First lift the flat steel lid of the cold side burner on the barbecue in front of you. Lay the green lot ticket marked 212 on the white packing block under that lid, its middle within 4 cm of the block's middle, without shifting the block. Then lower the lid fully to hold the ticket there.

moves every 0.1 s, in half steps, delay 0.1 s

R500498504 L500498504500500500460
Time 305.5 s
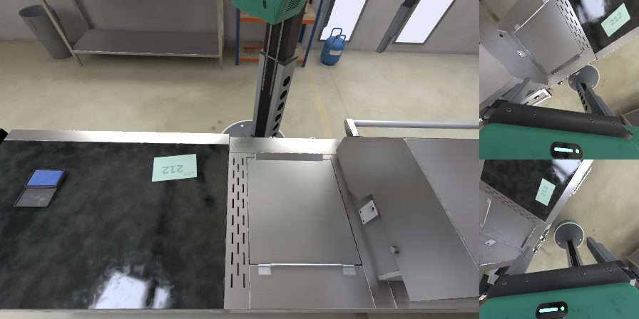C554 R456525414500600500430499571110e425483501 L552546358501600501429500571110e632509401

L499514508496504498460
L499540514492508497460
L498566520488512495465
L496586526483518493500
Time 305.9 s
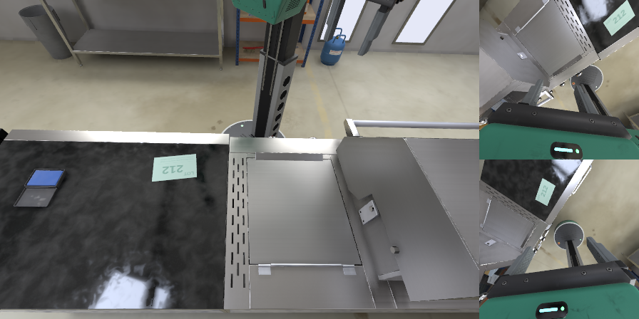C554 R455525413500600501430499571110e425483501 L551555360503600495433506574048e634515400

L496598528481520493500
L496600528481520493500e511568489
L494600529479520492500e508524499
L494598529479520492500e502500502
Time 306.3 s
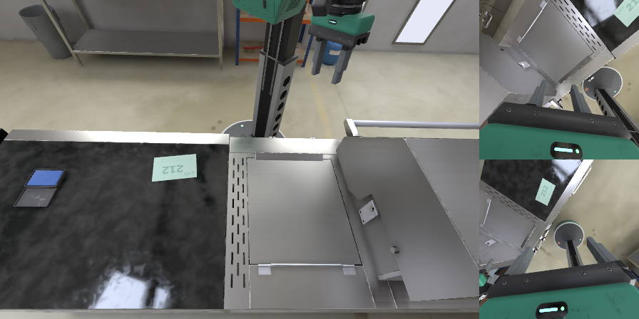C554 R456525413500600501430499571110e425483501 L550578365507598480446520582048e637526399

L494600531481520491500
R498498506 L494598531481520493500
L496600528481520493500
L496598526481520493500
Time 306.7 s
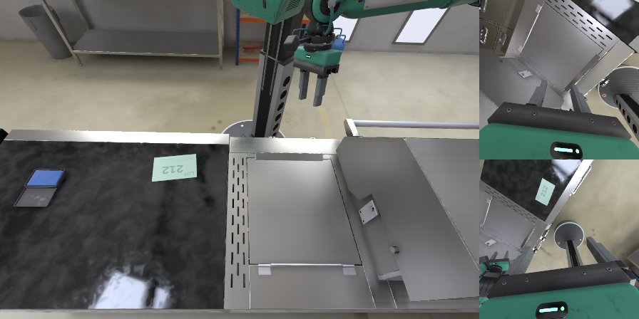C554 R455525414500600501430499571110e425483501 L549597370508594467459534585048e636529398

L494598527481520493500
L492598525481520491500
L492598527479518492500
L494598531479518492500
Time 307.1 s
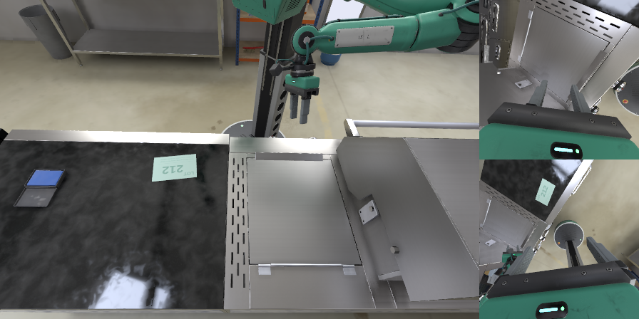C554 R456525413500600501430499571110e425483501 L547622376507587451476549584048e635560396

L494596533479520492500
L492596531479520494500
L492596529479520494500
L494598527481520491500
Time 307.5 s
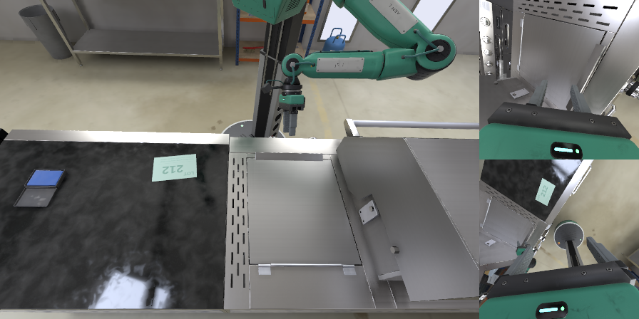C554 R455525414500600501430499571110e425483501 L546642382504580439489561579048e634577401

L496594522485516493500
L495584516490510497500
L497568508
L500552504498502500500
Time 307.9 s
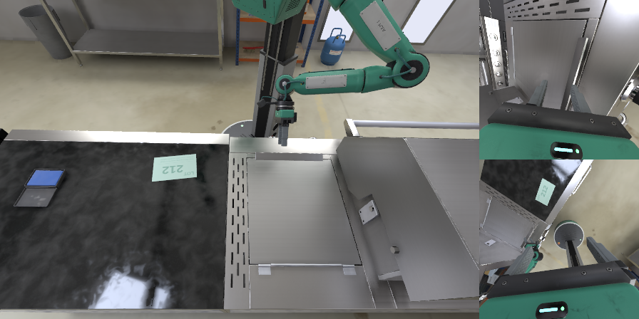C554 R456525414500600501430499571110e425483501 L544663385501573432500568573048e632595410

L500530502
L500510502
hold
hold
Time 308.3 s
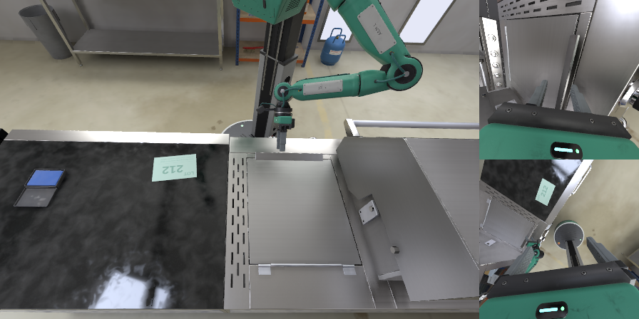C554 R455525414500600501430499571110e425483501 L544668385500573432500568573048e631597412

hold
hold
L500496504
hold
L500496504
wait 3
L500500502
L500506502
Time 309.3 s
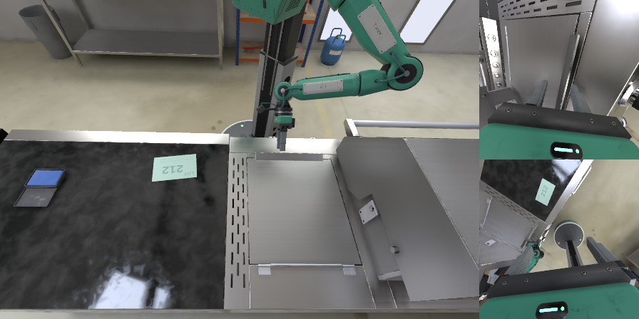C554 R455525413500600501430499571110e425483501 L545667386500573432500568573048e631597412

L500508504
L500508504
L500510502
L500510502
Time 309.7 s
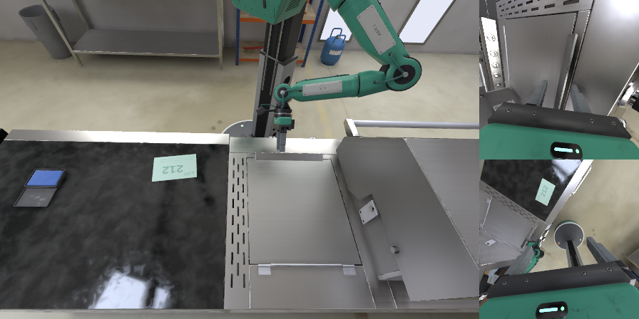C554 R455525414500600501430499571110e425483501 L545670386500573432500568573048e631598412

L500508504
L500508504
L500498502
hold
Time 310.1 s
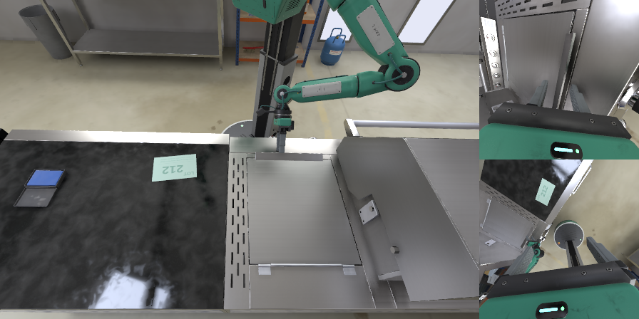C554 R455525414500600500430499571110e425483501 L545671386500573431500569573048e631598413

L500498502
hold
hold
hold
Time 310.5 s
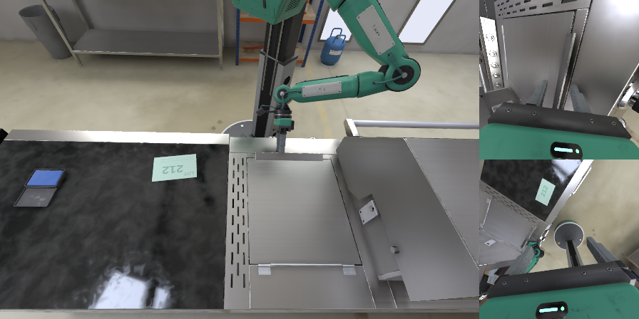C554 R455525413500600501430499571110e425483501 L545671386500573432500568573048e631598413

L500496494
L501494484
L500494476
L500494474
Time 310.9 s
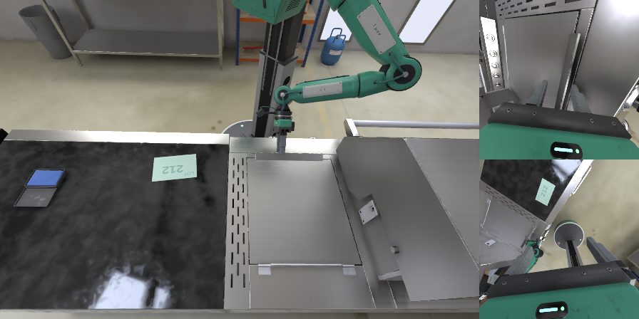C554 R455525414500600501430499571110e425483501 L545670383500573432500568573048e631598412

L500494476504500500500
L500490472506500500500
L501484464506500500500
L501478458508500499500
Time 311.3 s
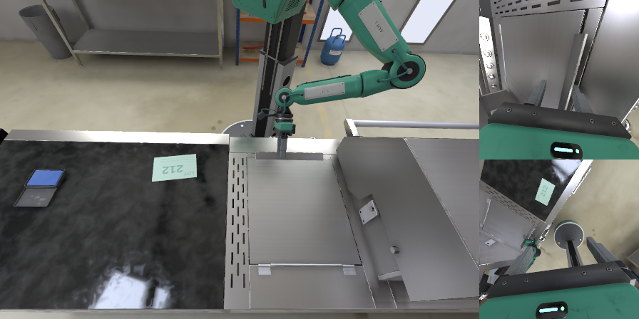C554 R455525414500600500430500571110e425483501 L545669379500577437500563577053e631594409

L499464456508500501500
L499444458506500502505
L499424458500500500500
L499410456496500500500
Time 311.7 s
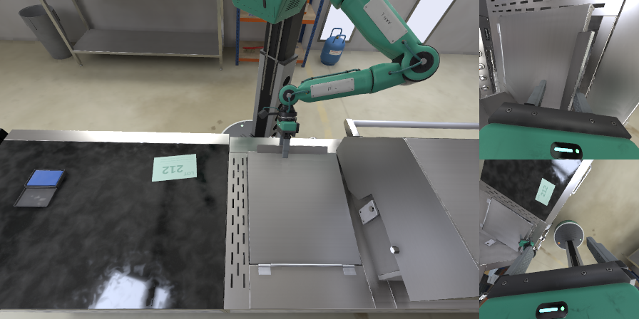C554 R456525414500600501430499571110e425483500 L545658374500582443500557582052e633583403

L501402458496500500500
L501396454
L500398452498500500500
L500402450
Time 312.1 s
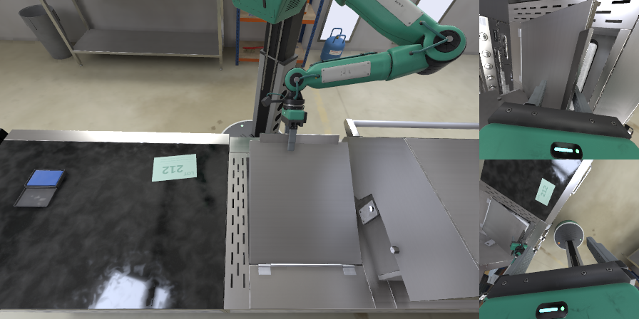C554 R455525414500600501430499571110e425483500 L545640367500582443500557582050e634571398

L500404448498500500500
L500408444498500500500
L500412442500500500500
L499412438502500500500
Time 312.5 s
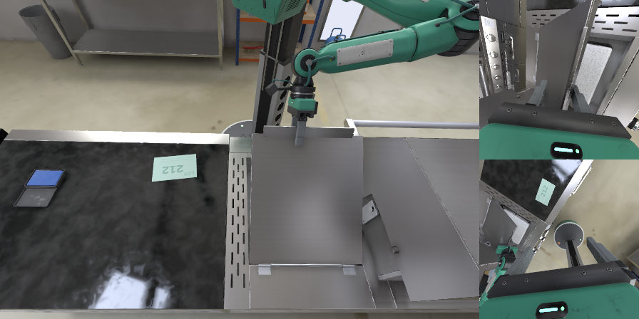C554 R456525414500600501430499571110e425483501 L545619354500583445500555583049e635552395

L501416434
L501420430500500500500
L500426426502500500500
L500430424
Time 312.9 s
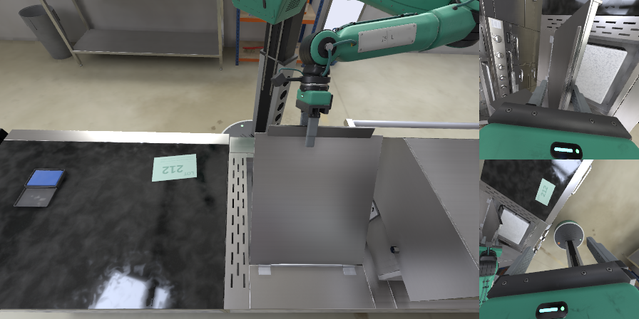C554 R455525414500600501430499571110e425483501 L545602339500585447500553585049e634551394

L502436422500500500500
L502442418502500500500
L500448416
L499452412500500500500
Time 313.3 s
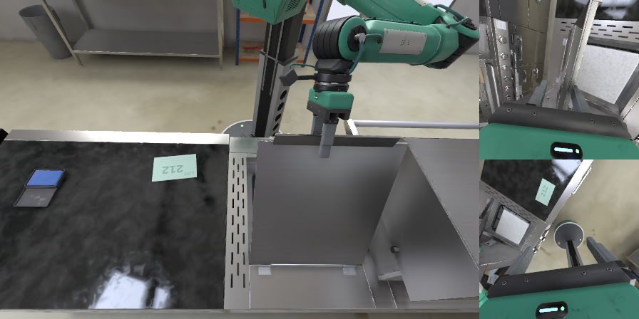C554 R456525414500600501430499571110e425483501 L545591323500586449500551586049e628561391

L501458412500500500500
L501464410502500500510
L501470406
L499476406500500500490
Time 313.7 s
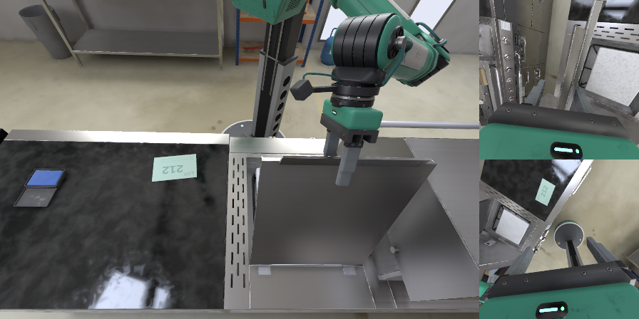C554 R455525414500600501430499571110e425483501 L545582299500587451500549587059e610570382

L499482406500500500500
L501486406500500500500
L501492414500500500500
L500496426500498500500
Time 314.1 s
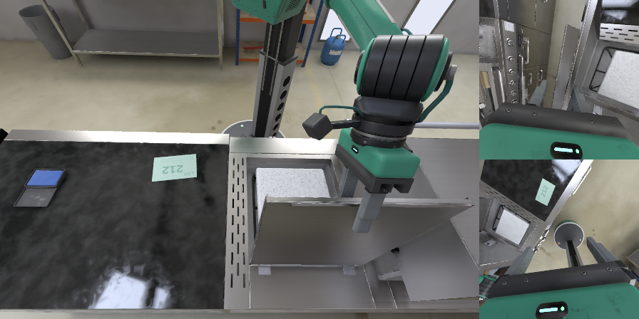C554 R455525413500600501430499571110e425483501 L545580278500588453501547588048e593568375

L501500440
L500500452498500500500
L501502464498500500500
L502500476
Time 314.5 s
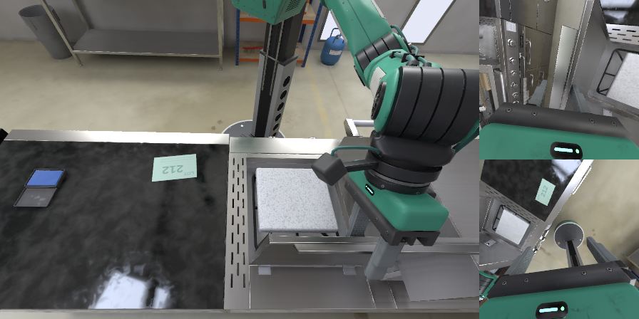C554 R455525413500600501430499571110e425483501 L544580266500588453500547588048e582563372

L501494490
L502484502
L501470514
L502458520
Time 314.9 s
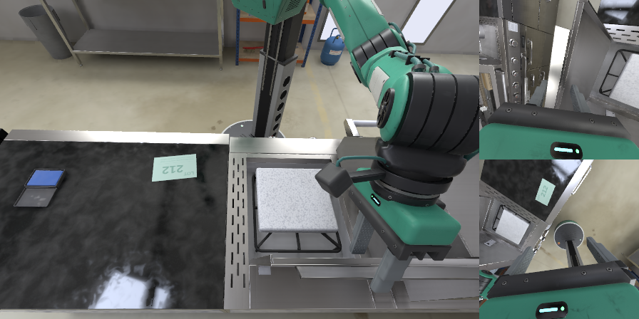C554 R455525413500600501430499571110e425483501 L545579264500588453500547588048e580562371

L500450522
L500452522
L501468516
hold
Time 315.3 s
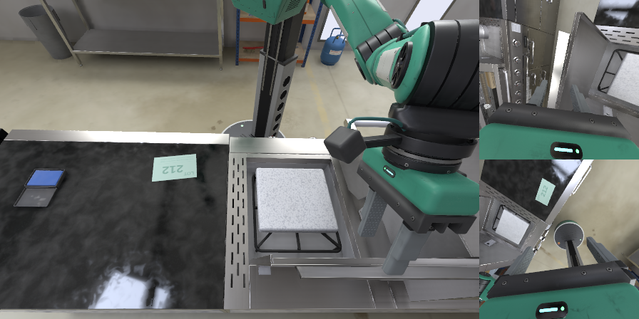C554 R455525414500600501430499571110e425483501 L545569268500588452500548588048e581560371

hold
hold
L498496504
hold
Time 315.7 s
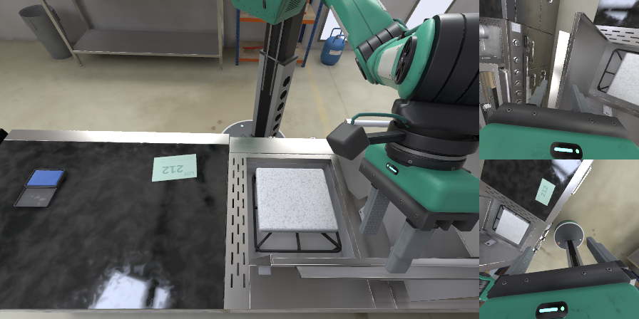C554 R456525413500600501430499571110e425483501 L545569268500588453500547588048e582559371

L493498519502500500522
L485504541
L475510566504498500500
L464512587508498501500
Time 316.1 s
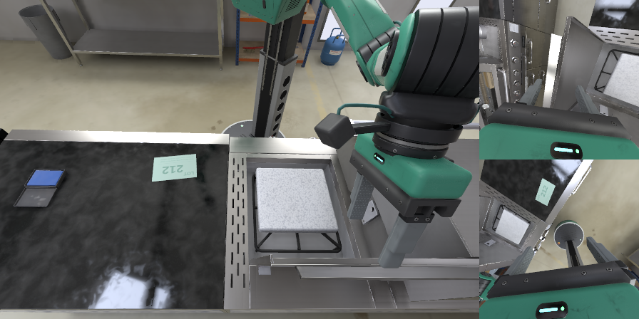C554 R455525413500600501430499571110e425483501 L541570276500589454500546589070e585563372

L457514598508498501500
L453520600508498501500
L451526594510498501500
L445536590510498501500e494530506
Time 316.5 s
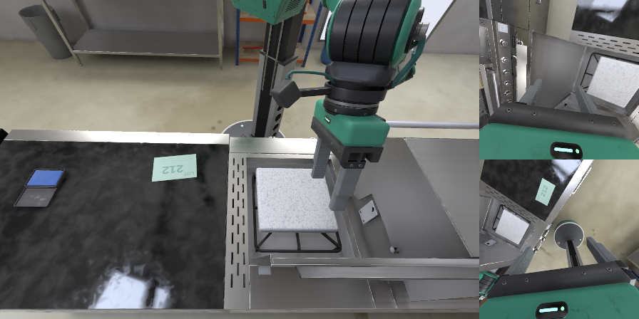C554 R456525414500600501430499571110e425483501 L533574293500591458498542591070e589569374

L440544581510498501500e484530505
L437550573510498501500e474532504
L433558565510498499500e472524502
L432562559510498499500e472516500
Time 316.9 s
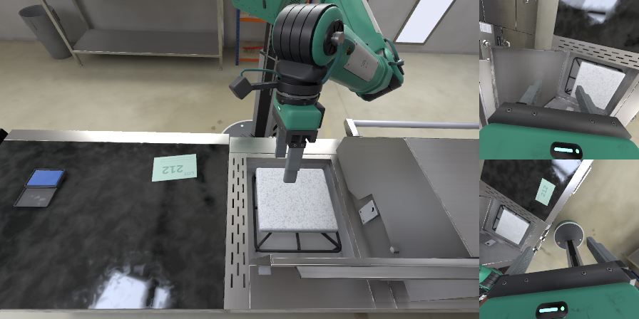C554 R455525413500600501430499571110e425483501 L520585310501594465496535593070e588576376

L432564555510498501500e466524503
L434564553510498501500
L432564555510498501500
L432562553508498501500
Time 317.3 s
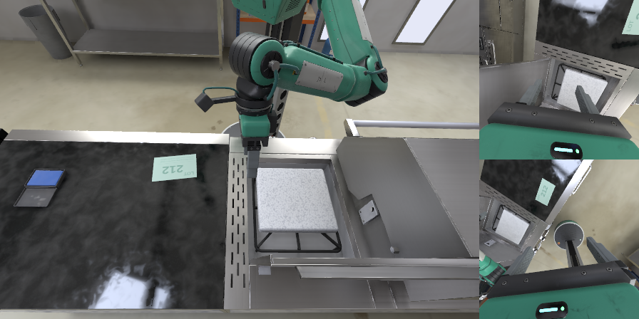C554 R455525413500600501430499571110e425483501 L505599321501596472495528596070e581582377

L434564553508498501500
L434564553508498501500
L434564553508498501500
L432564555508498501500
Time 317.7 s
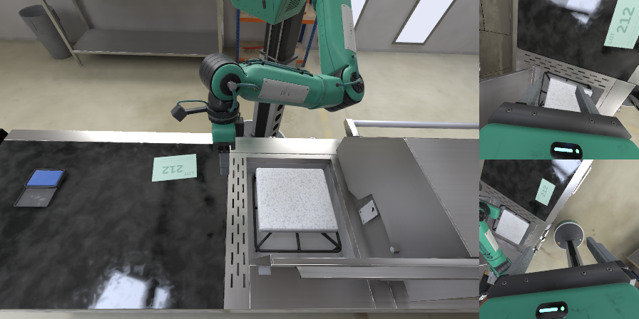C554 R455525414500600501430499571110e425483501 L490614332501598478493522597070e571590379

L432564555508498501500
L432564553508498501500
L434562553508498499500
L434564553508498499500
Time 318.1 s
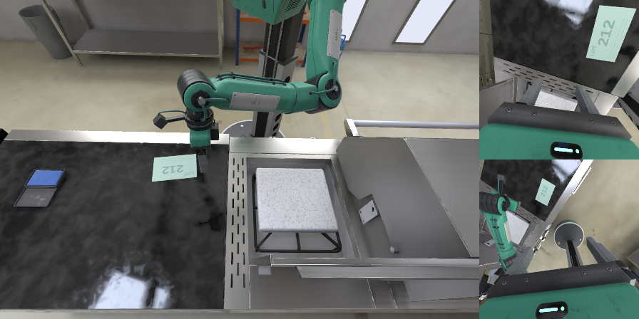C554 R455525413500600501430499571110e425483501 L473631345501599485491515598070e557599385

L434562551508498501500
L434564553508498501500
L432562553508498501500
L434562555508498501500
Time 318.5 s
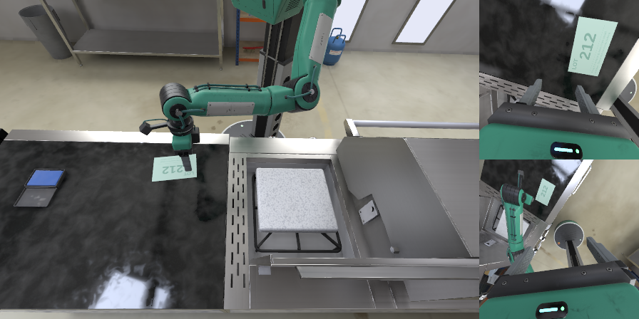C554 R455525413500600501430499571110e425483501 L460644354501600491489509599070e548603390

L434562553508498501500
L434564553508498501500
L443566546506498502500
L459568535504498502500
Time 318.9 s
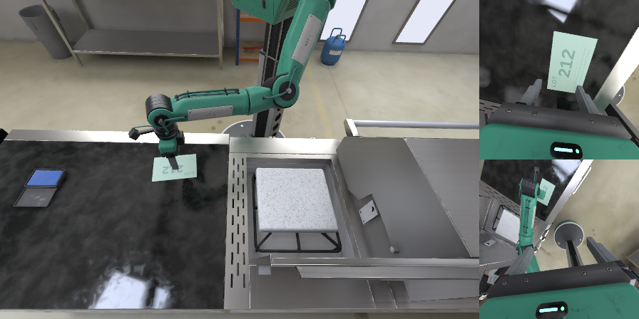C554 R455525414500600501430499571110e425483501 L445658365501600498487502599070e534607398

L477562520
L493550509
L500532504
L502512504
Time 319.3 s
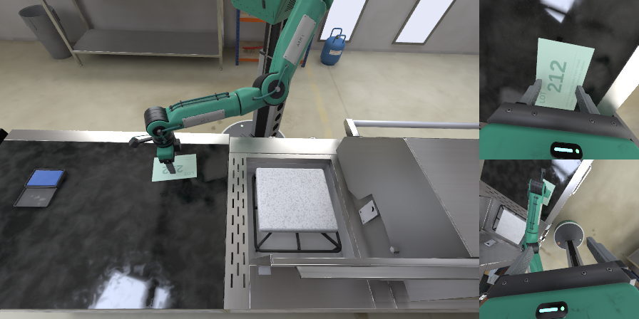C554 R455525414500600501430499571110e425483501 L441672369500600500487500599070e527609404

L502500502500500500500
hold
hold
L500500502
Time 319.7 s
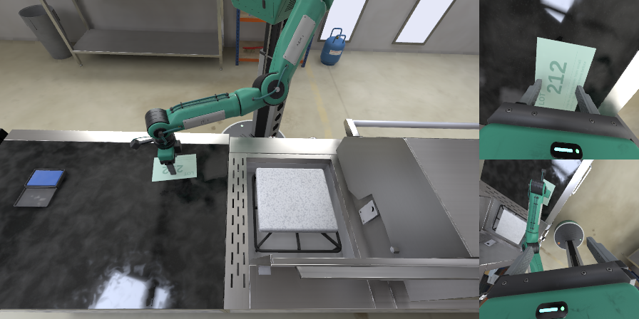C554 R455525414500600501430499571110e425483501 L441672368500600500487500599070e527609404

L500504502
L500506504500498500500
L502508504
L502510502500498500500
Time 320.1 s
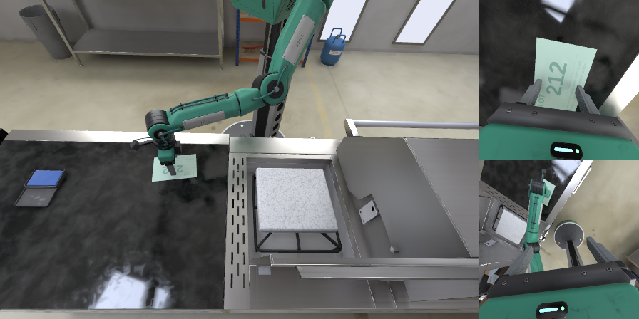C554 R455525414500600501430499571110e425483501 L441674369500600500486500599070e527610404

L502510502
L500508504
L500508504
L500508502
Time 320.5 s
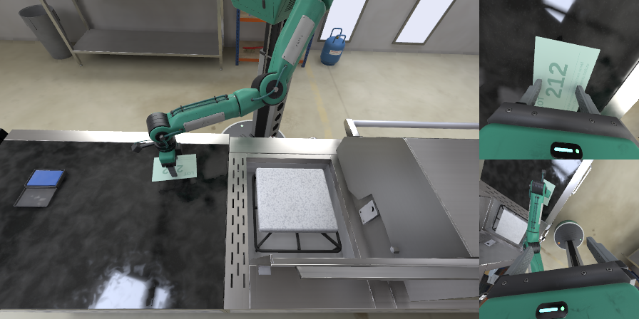C554 R455525414500600501430499571110e425483501 L441676368500600500485500599070e526610405

L502498502
hold
L500498502
hold
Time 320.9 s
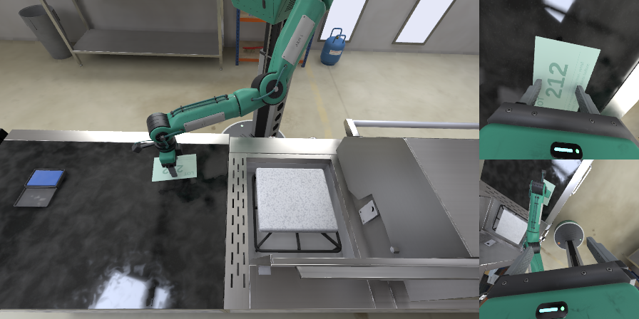C554 R455525413500600501430499571110e425483501 L441676368500600500485500599070e526610405

hold
hold
L500504502
L500512502
hold
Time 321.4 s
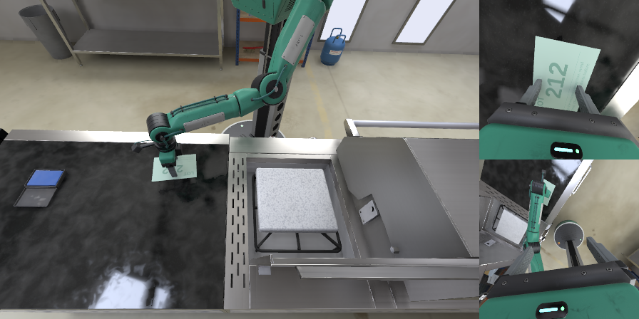C554 R456525414500600500430499571110e425483501 L441676368500600500485500599070e526610405

hold
hold
L502512504498498500490
L502512504498498500490
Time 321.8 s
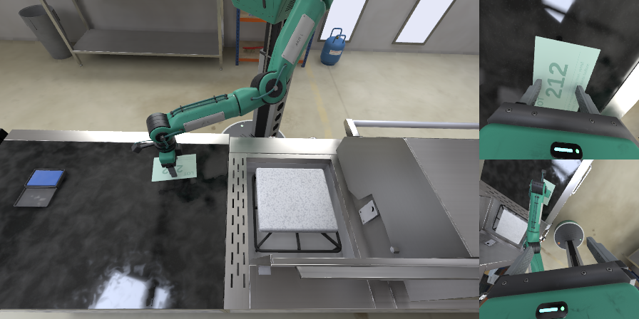C554 R456525414500600500430499571110e425483501 L441676368500600500485500599070e526610405

L504512502500500500490
L504512502500500500490
L502512502498500498490
L502512504500500498490
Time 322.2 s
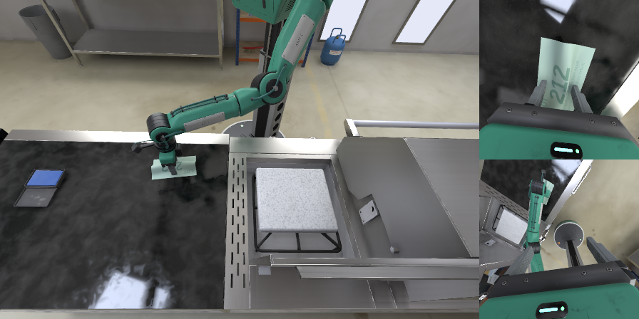C554 R455525414500600500430499571110e425483501 L441676368500600500485500599052e526610405

L504512502500500500490
L504512502498500500490
L504512504500500500490
L504512504500500500490
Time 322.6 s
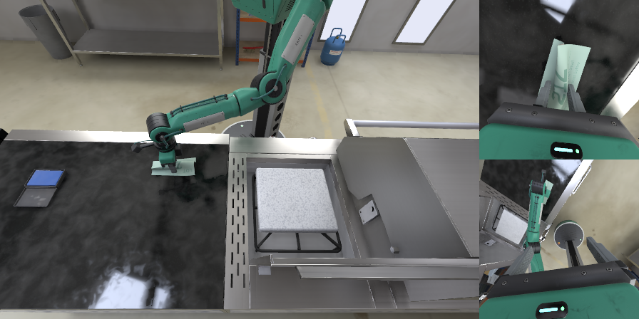C554 R455525414500600500430499571110e425483501 L441676369500600500485500599031e526610405

L504512502500498498490
L504512504500498498490
L504512502500500500490
L504512502500500500494
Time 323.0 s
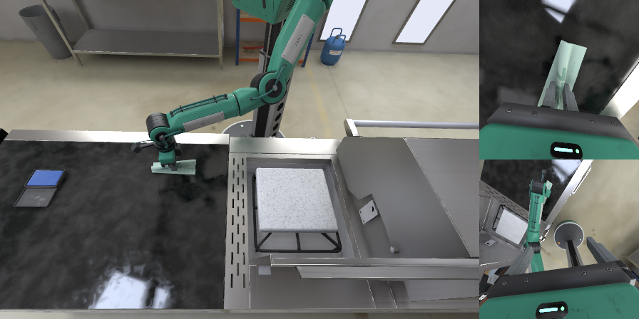C554 R455525414500600500430499571110e425483501 L440676369500600500484500599013e526610405

hold
hold
L504504504
L504488504
L504460504
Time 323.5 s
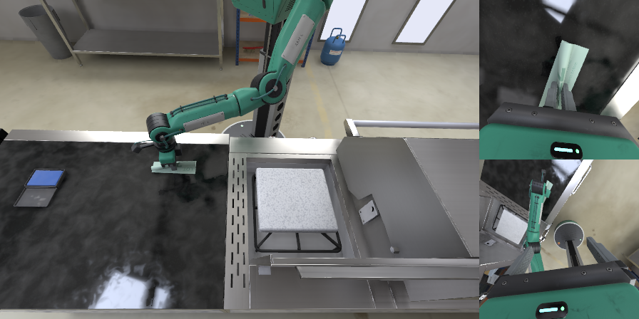C554 R455525414500600500430499571110e425483501 L441676368500600500484500599010e526610405

L502430504500500500497
L502434504
L500466504500500500505
hold
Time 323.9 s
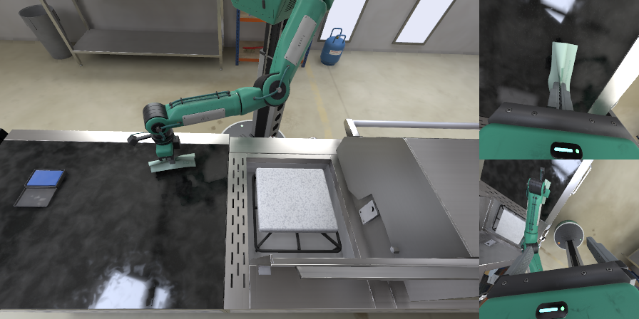C554 R455525414500600501430499571110e425483501 L441665368500600500484500599002e528609403

hold
hold
hold
L502496502
